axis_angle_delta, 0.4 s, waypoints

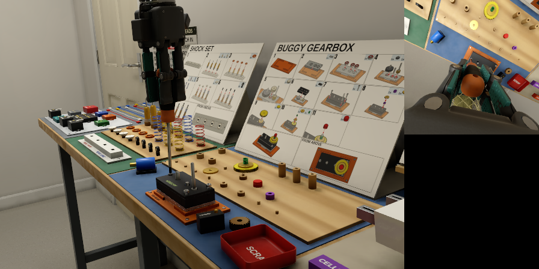R 732 -16 194, 1 0 -100, -15 -99 0, 30. Camera 213 -556 291, 73 64 -24, 65 -76 -6

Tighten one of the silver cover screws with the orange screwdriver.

position: -0.2 -0.3 -0.3; rotation: 0.00 0.01 -1.00 48.1; gripper: 2.1
